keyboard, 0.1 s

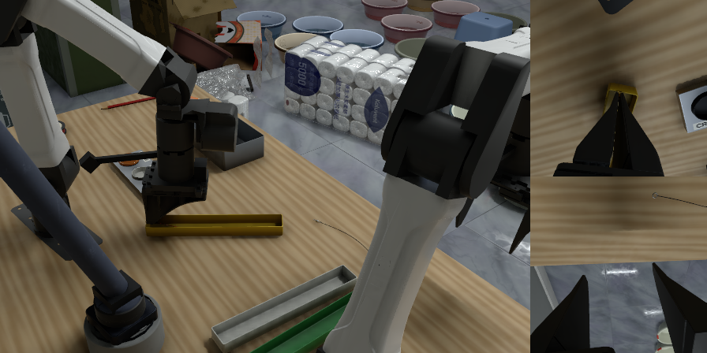R 301 488 598, -1 100 1, -71 -1 70, 75. L -192 578 747, -7 100 -2, -3 1 100, 3. Camera 609, 0 55 83, 100 0 0

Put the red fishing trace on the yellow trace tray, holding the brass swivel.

L> d2 r1 x3
